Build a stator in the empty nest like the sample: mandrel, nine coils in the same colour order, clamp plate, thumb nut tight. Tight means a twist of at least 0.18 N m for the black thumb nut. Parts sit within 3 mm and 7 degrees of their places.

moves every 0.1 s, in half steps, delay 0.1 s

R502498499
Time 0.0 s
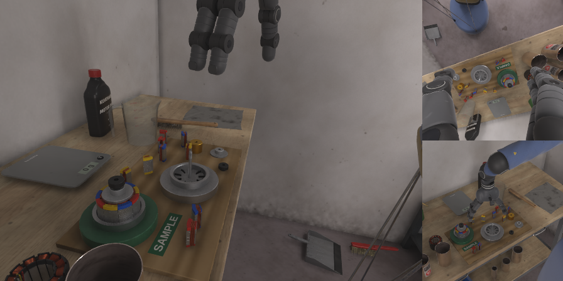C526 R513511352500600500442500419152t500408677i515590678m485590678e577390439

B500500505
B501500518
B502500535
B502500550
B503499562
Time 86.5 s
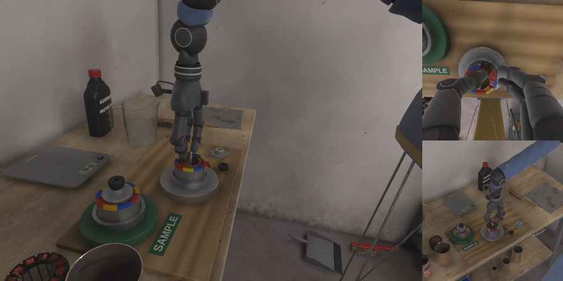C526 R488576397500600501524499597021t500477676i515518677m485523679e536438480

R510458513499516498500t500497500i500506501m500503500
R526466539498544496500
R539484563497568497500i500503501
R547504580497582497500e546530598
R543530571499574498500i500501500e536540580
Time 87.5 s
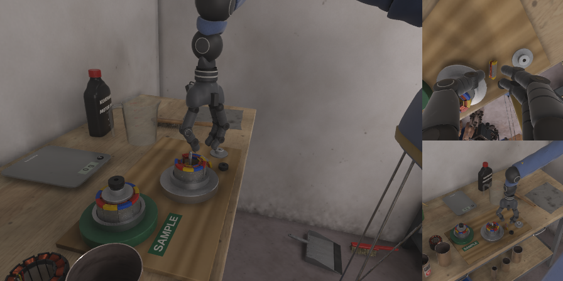C526 R499582416502600497581500558032t500472677i515526678m485526678e546448503

hold
R502496499
hold
hold
hold
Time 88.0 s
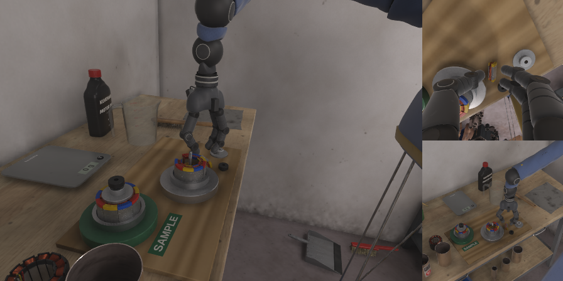C526 R499584417502600497581500559032t500472677i515526678m485526678e546450503

R500498496
hold
hold
hold
R500510500
R500522500500498500500
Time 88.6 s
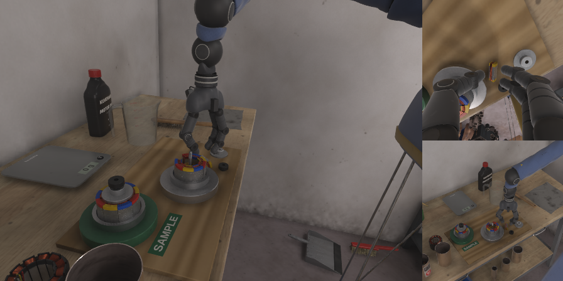C526 R499585416502600498581500559032t500472677i515526678m485526678e546450503

R500530500
R499530498
R503526497
R503518497
hold
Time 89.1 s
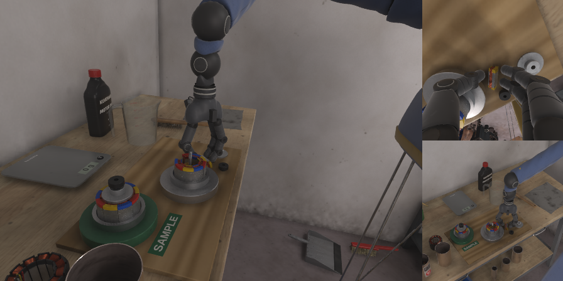C526 R499592417502600497580500559032t500472677i515526678m485526678e544455503

hold
hold
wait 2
R504498498
hold
hold
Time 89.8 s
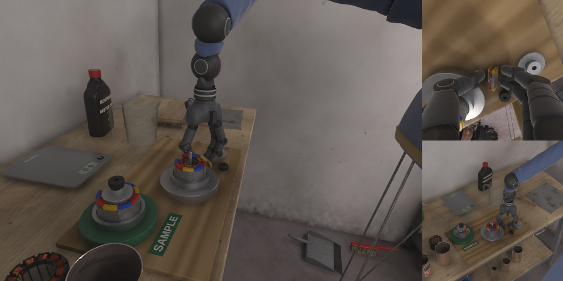C526 R499593417502600497580500559032t500472677i515526678m485526678e544456503

R501498497
hold
Rt500504500i500496500m500496500
Rt500512500i500488500m500488500
Rt500503499i500497499m500497499
Rt500507498i500493498m500494498
Rt500510496i500492497m500492497
hold
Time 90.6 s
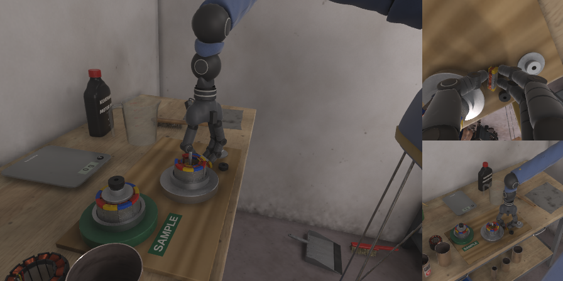C526 R499593417502600498580500559019t500479676i515520677m485520677e544456503

hold
Rt500509497i500492498m500492498
hold
hold
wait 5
R501494497
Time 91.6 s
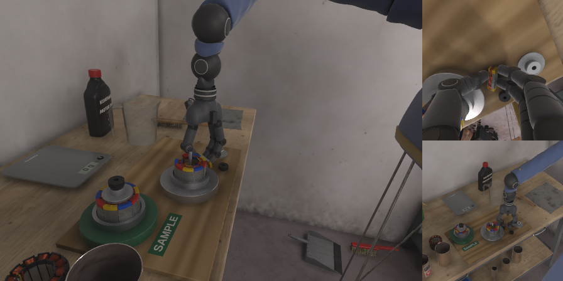C526 R499593417502600497580500559016t500481676i515519678m485518678e544456503

R501490497
R501484497
R502480499
hold
R501492497
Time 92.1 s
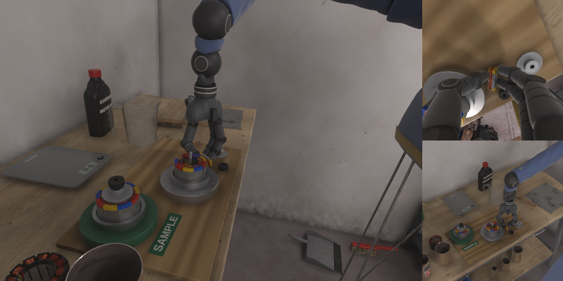C526 R499591417502600497580500559015t500481676i515519678m485519678e544454503

hold
hold
R502480499e505484502
R502462499
R502452499500496504500
R502456499499494507500
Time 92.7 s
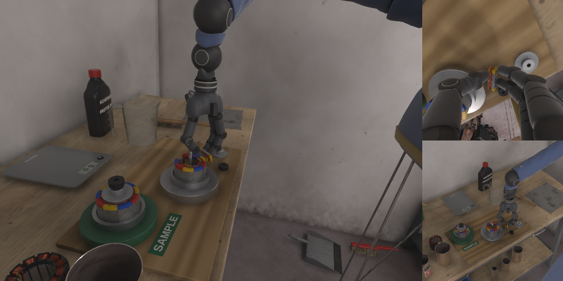C526 R499586417502600497580500559015t500481676i515519678m485519678e545450503

R499462503499490513500
R496472506500486520500
R494482507500482524500
R493490510499480527500
R495496509501480530500
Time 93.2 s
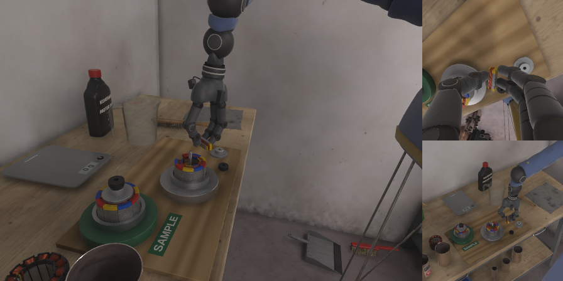C526 R498578419488599496573511568015t500481676i515519678m485519678e552445509

R496498511501480532500e530510537
R493498510504482533500
R492496510505482535500
R492498510507484536500
R491498513510486537500
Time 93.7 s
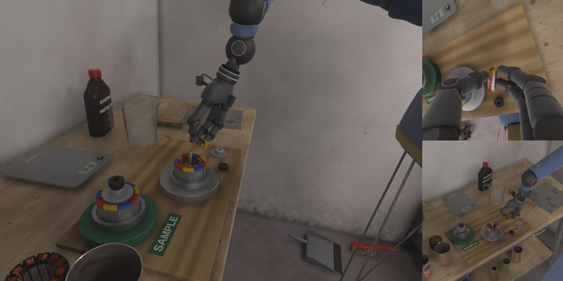C526 R495578422461592494553528580015t500481676i515519678m485519678e559447517

R488500512511486539500e516536526
R487500510514488540500
R487500510515492539500
R485498511517496538500
R484500509520500535500m500491496
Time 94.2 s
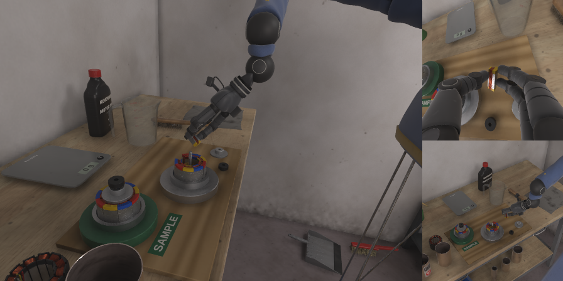C526 R490578426432574498533533588015t500481676i515519678m485519678e561456523

R484502509522502534500e480562496
R484502507523504531500e479584496
R485500507522506530500e478602495
R489500496516506521500e488622497
R495500489510504513500e507632510
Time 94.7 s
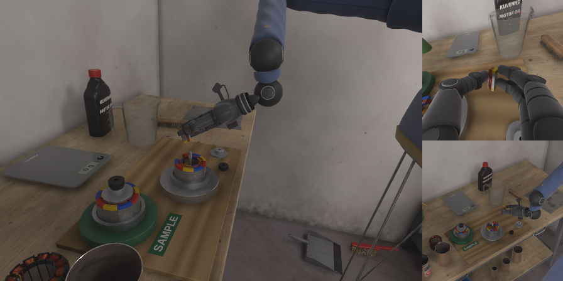C526 R485578430414551511526524594015t500481676i515519678m485518677e556474521

R498498495506504508500e524630515
R499496503506506508500e528624518
R497494499506504508500e528606505
R499496494508504507500e524588505
R499496492508504507500e524582500
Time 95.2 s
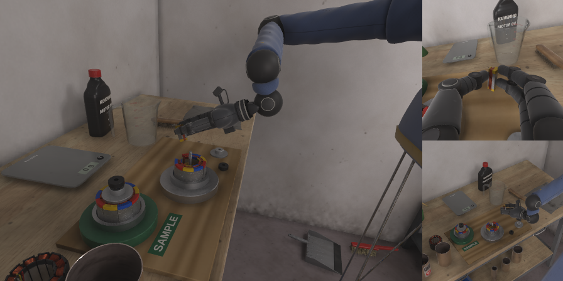C526 R483578431411543517527520594015t500481676i515519678m485518677e562508525

R499496498509506509500e527578497
R496496500516510515500e523576492
R490496502519514518500
R488496503521514517500
R487498499522514514500
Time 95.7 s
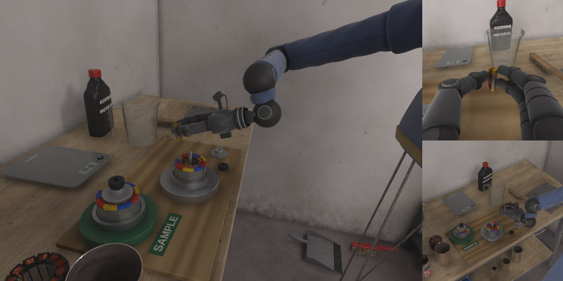C526 R481578432410533528533512594015t500481676i515519678m485518677e572534524

R489506500518516511500t500508497i500491496m500492497
R492518501516514510500
R492528501512510508500
R496536500509506505500e480504480
R500540500e485498487
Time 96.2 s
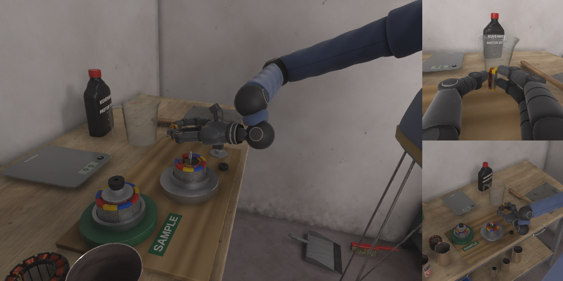C526 R478581434412519543544501590015t500481676i515518677m485518677e569544516

R501534497e487496491
R501518497e494496496
Re498498501
hold
hold
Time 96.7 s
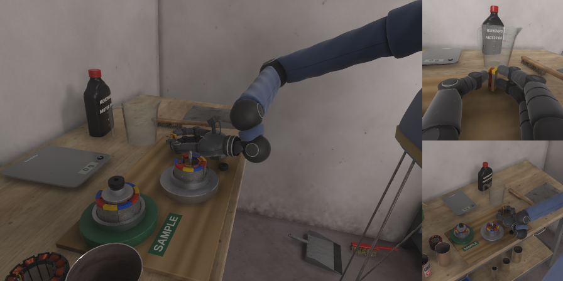C526 R477589434412517544545500589015t500481676i515518677m485518677e567545514

R503500497
R503502497
R501502497
R501502497
hold
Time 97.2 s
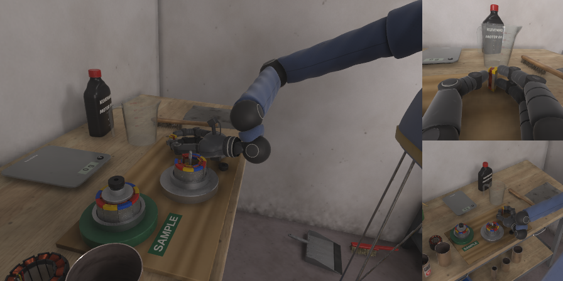C526 R477589434412517544545500589015t500481676i515518677m485518677e567545514

hold
Rt500506498i500494498m500494498
Rt500502499i500498499m500498499
Rt500499500i500501500m500501500
Rt500498500i500502500m500502500
Rt500497500i500503500m500503500
Rt500496500i500504500m500504500
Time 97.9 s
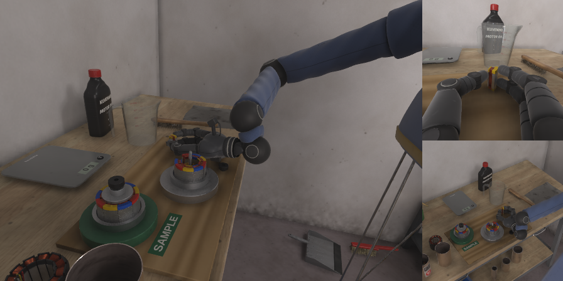C526 R477590434412517544545500589019t500479676i515520677m485520678e567545514

Rt500493500i500507500m500507500
hold
Rt500496501i500504501
hold
hold
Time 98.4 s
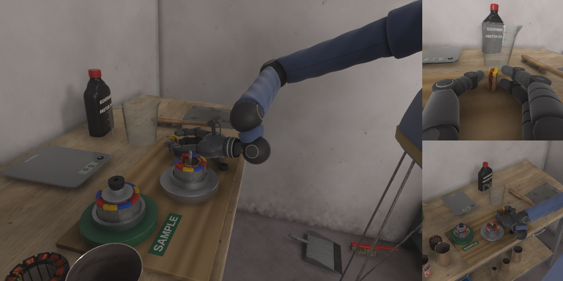C526 R477590434412517544545500589034t500471677i515528678m485527678e567545514

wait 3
R501494497
R501482497
R502470499
R504462498497498499500
R504460498495496498500e505474520
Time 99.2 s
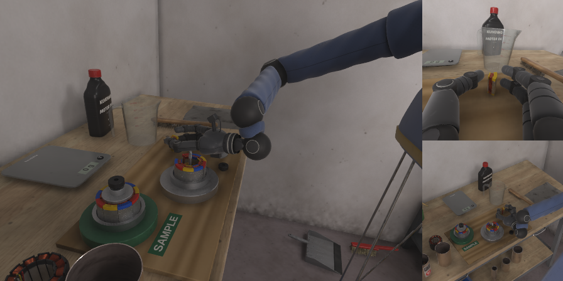C526 R477586434412518544545500589034t500471677i515528678m485527678e568545514

R501458497489492496500
R500462500484488494500
R501462502478484490500
R503462501476484486500
R503470501482490489500
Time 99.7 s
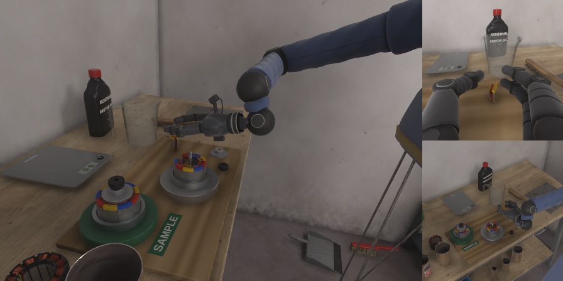C526 R477577435409528532536510593034t500471677i515528678m485527678e569534522

R501480497487494491500
R501486497490496492500
R501484497492496493500e492454506
R502486495492496493500e485436505
R501484493490496493500e475396507
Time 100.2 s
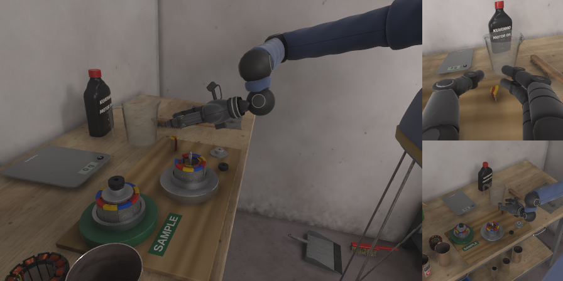C526 R477573435410538523532518593034t500471677i515528678m485527678e569522527

R503486497488498488500e479372516
R504488500479498479500e506378528
R504488498472498471500e526404532
R501492497468500464500e527440532
R499492498469504459500e520458520
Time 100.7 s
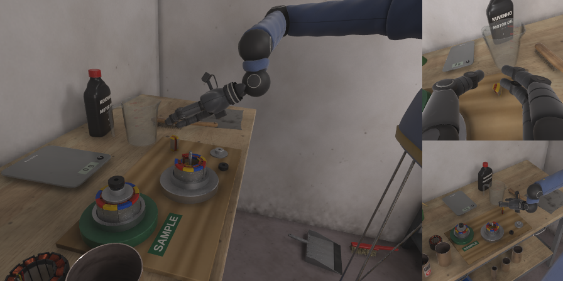C526 R477572435418555513534530589034t500471677i515528678m485527678e567497531

R497492497470512459500e502464504
R496496500472518458500e490464493
R497496499473524455500e478452486
R499500498477528453500e467426471
R495494498479532454500e462390460
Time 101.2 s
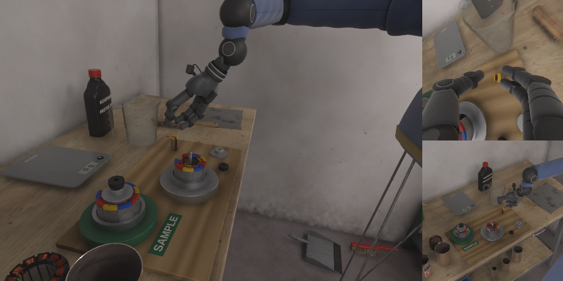C526 R477572436446584504559535573034t500471677i515528678m485527678e565485531

R496500500482534455500e460392450
R496500502486536458500e462422449
R496500500489536461500e462442449
R497504499490536463500e463448447
R497502499492534468500e468444449
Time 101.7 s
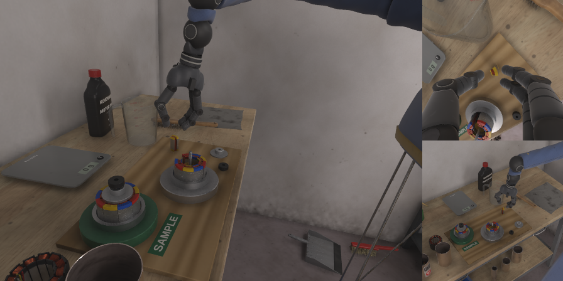C526 R476574436481598503588516545034t500471677i515528678m485527678e555461518

R497504499494530472500e472454453
R499500498496524477500e476472462
R499498498
hold
R502498499500500500500
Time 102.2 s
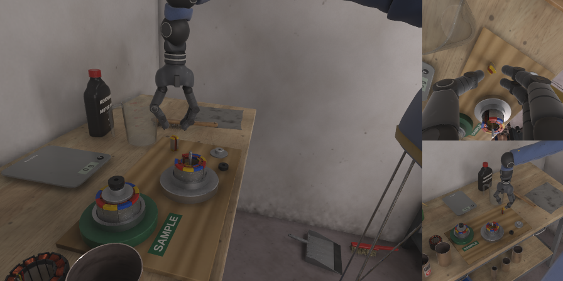C526 R476575436500600500597500526034t500471677i515528678m485527678e549451508

hold
R501506497500496500500t500501500i500499500
R499524498500486500500
R499540498501482502500
R499546498501486502500
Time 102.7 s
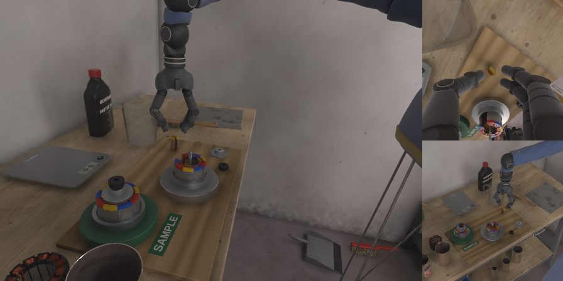C526 R475578436500600500595500532033t500472677i515527678m485527678e548452507

R501536497500492500500
R501518497
hold
hold
hold
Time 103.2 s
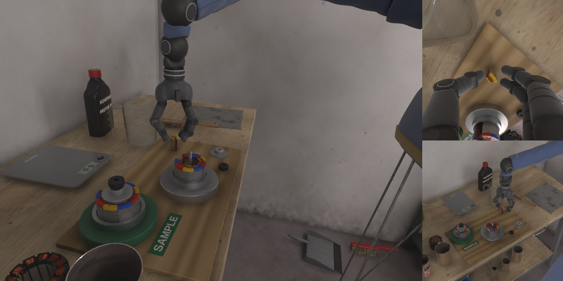C526 R475585437500600500593500536033t500472677i515527678m485527678e547457507

hold
Rt500506500i500495500m500496501
hold
Rt500506500i500495500m500496500
Rt500504500i500495500m500494500
Rt500503499i500498499m500497499
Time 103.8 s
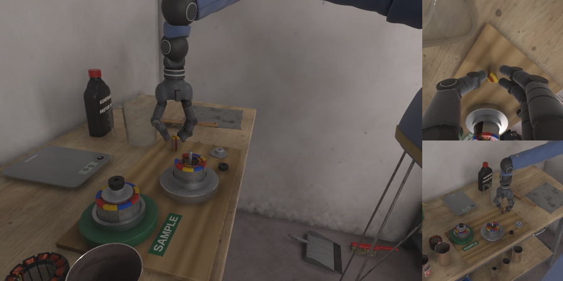C526 R475585437500600500593500536024t500477677i515522678m485524678e547457507

Rt500505498i500496499m500495499
Rt500508497i500495498m500494498
hold
Rt500507498m500493498
Ri500498500m500492498
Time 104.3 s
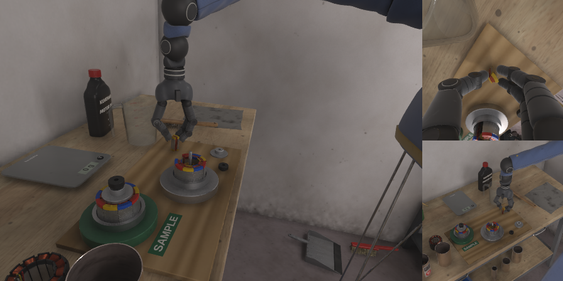C526 R475585437500600500593500536017t500481676i515516677m485523678e547457507

hold
Rt500505498m500493498
Rt500504499i500501500
Rt500503499m500494498
R501488497t500502499i500502500e501490497
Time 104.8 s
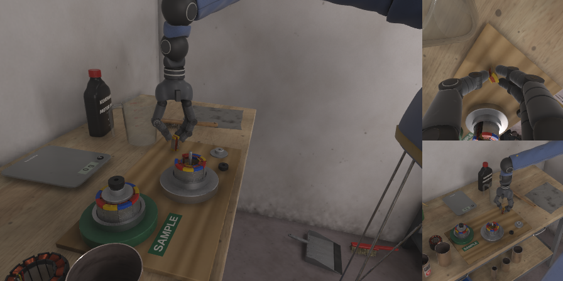C526 R475585437500600500593500536015t500481676i515515677m485523679e547457507

R501466497t500502499m500495498
R504438494500496500500m500494498
R506412484502486499500t500505499m500494498
R507408466501466497500t500507498i500498500m500492498
R510428440501436497500
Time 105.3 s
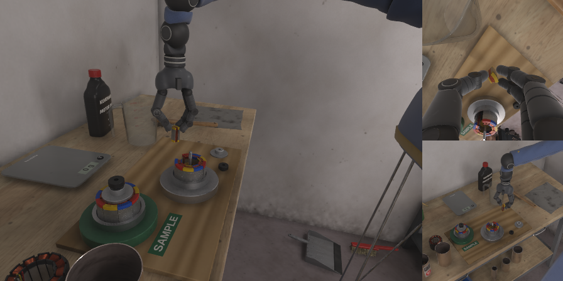C526 R476574435500600500592500540017t500480676i515517677m485522678e549449506

R516458418501414497500t500506498e478454446
R518480409502402499500t500504499i500501500m500493498e471460436
R519492406500400500500t500502499m500494498e470468434
R520498408499400498500t500501500i500503501m500495499e473472435
R521498410499402498500
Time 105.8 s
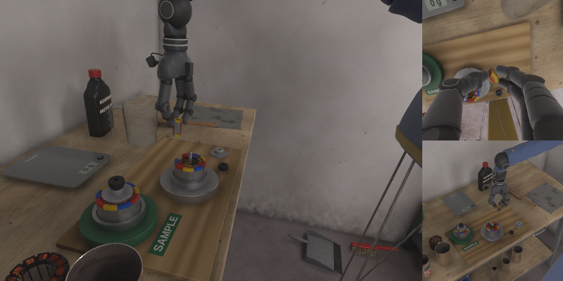C526 R479564415500600502539498592016t500481677i515516677m485523679e543436492

R518498413500406500500
R516500423498418501500t500502499
R512504444498438501500i500501500m500497499
R509506467500462500500t500502499
R503502483499484498500i500501500
